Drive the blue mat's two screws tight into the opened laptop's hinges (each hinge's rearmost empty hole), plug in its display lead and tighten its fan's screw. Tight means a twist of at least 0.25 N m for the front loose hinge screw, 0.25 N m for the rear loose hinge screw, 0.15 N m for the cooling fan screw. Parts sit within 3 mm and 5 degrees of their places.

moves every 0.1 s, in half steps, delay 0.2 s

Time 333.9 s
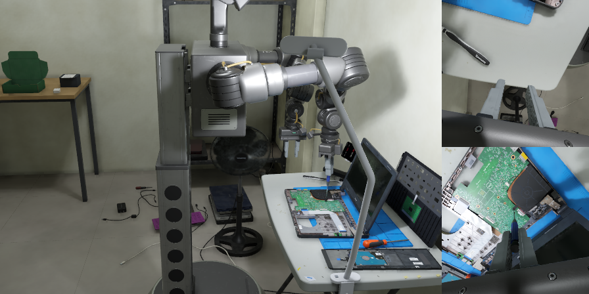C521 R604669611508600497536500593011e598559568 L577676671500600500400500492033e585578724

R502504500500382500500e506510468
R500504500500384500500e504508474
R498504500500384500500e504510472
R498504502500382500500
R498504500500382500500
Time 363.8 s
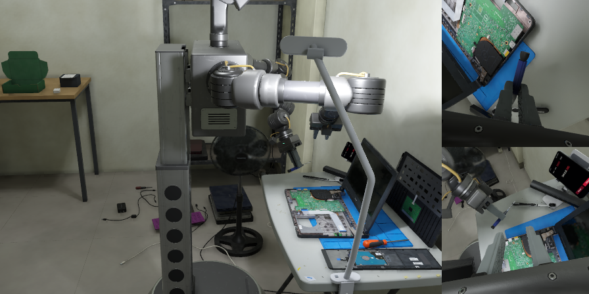C521 R595637625502577564600503493033e596569520 L583683654541582460469554578010e565602744

L514526497525520480500
L518520493529520488500
L517514491530520498500
L516510493530522506500e593446412
L512508499531522512500
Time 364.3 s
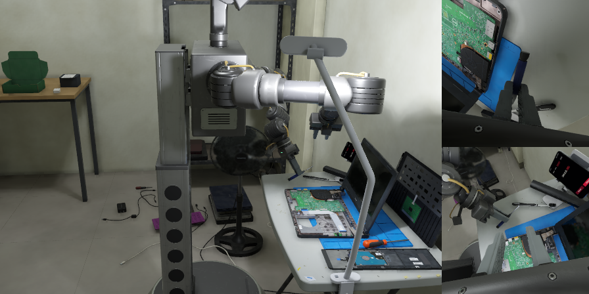C521 R595637625502577564600503493033e596569520 L586690653546583470491538592010e569607737

L508506504531520518500
L502508508529518522500
L497508510528518524500
L491510513524520527500
L487510513522520527500
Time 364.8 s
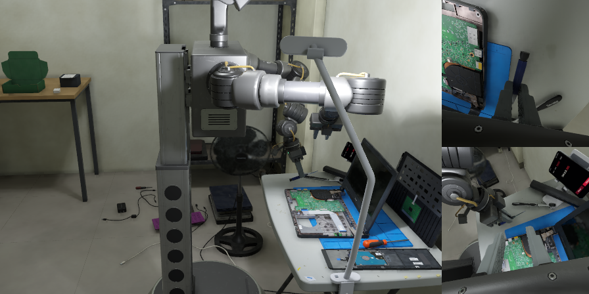C521 R595637625502577564600503493033e596569520 L587692654529594485505515599010e586594717

L483512513520520527500
L481510513518520527500
L485512511513516523500
L489516509511514517500
L492526504507508512500
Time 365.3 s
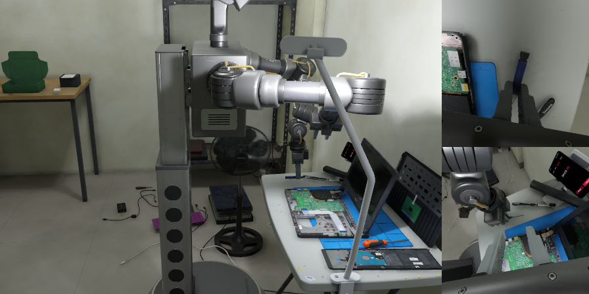C521 R595637625502577564600503493033e596569520 L583695657505600497520502598010e590590708

L496532502
L498528500
L500518500
L500510500
hold
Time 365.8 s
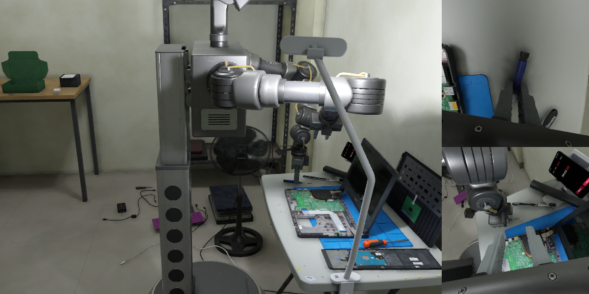C521 R595637625502577564600503493033e596569520 L582701657500600500523500597010e590594706

hold
hold
L500506500500500500517
hold
hold
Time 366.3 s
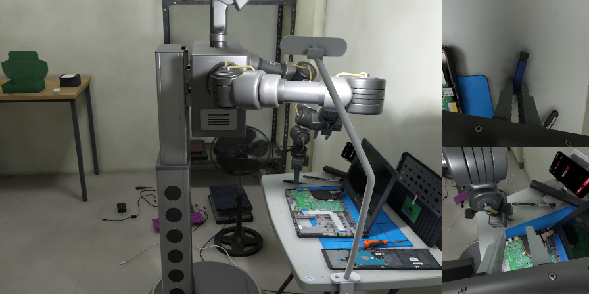C521 R595637625502577564600503493033e596570520 L582701657500600500524500597010e590594706

hold
hold
L500500500
L500496500
L500488500
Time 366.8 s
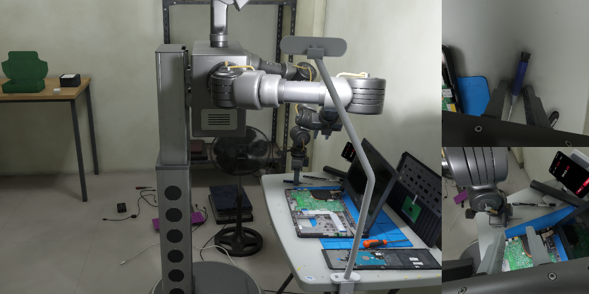C521 R595637625502577564600503493033e596569520 L582702657500600500524500597027e590595706

L500478500e504480502
L496466502500500500503e506468504
L484454507500500500508
L475438514
L467428518500500500509
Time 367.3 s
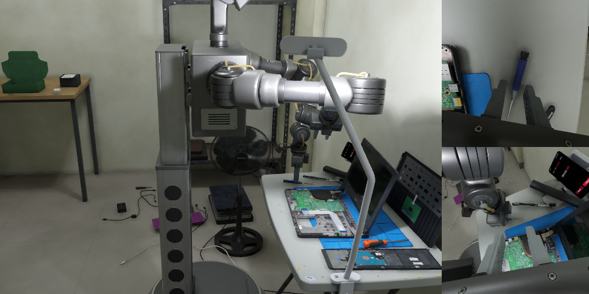C521 R595637625502577564600503493033e596569520 L581695658500600500523500597032e591589706

L465424518
L467434516500500500503
L475450514
L485470509
L492486504
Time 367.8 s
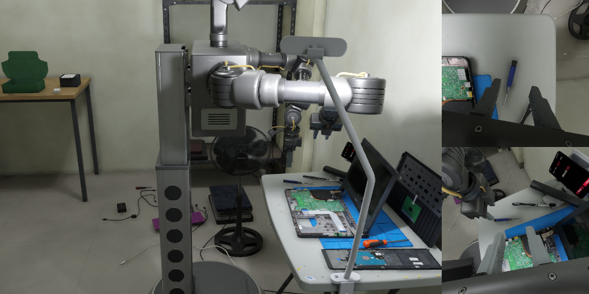C521 R595637625502577564600503493033e596569520 L573679662501600500524500597044e591578711

hold
hold
hold
hold
hold
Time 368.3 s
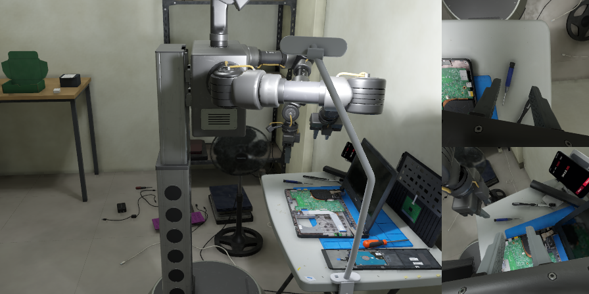C521 R595637625502577564600503493033e596569520 L572677662500600500523500597044e591576712

hold
hold
hold
hold
hold
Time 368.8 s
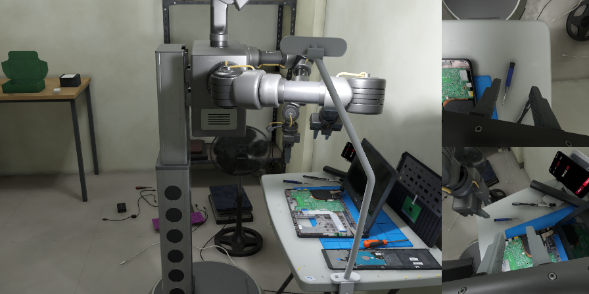C521 R595637625502577564600503493033e596569520 L572677662500600500523500597044e591576712

done
